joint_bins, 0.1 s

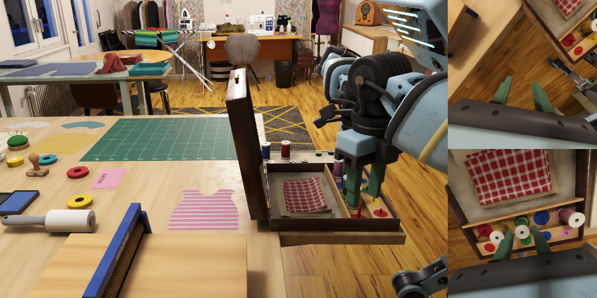R joints 147 12 -93 107 112 -87 93, 400 12 77, 1 -1 -100, 1 -100 1, 38. L joints 150 56 -84 105 113 -112 -3, 455 300 182, 0 -1 -100, -84 -54 0, 42. Torso joints 293. Base. Camera 652 885 523, 7 -91 -40, -100 -6 -3

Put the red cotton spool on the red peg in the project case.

129 134 130 128 129 124 123 107 128 128 128 128 128 128 128 98 128 128 128 128
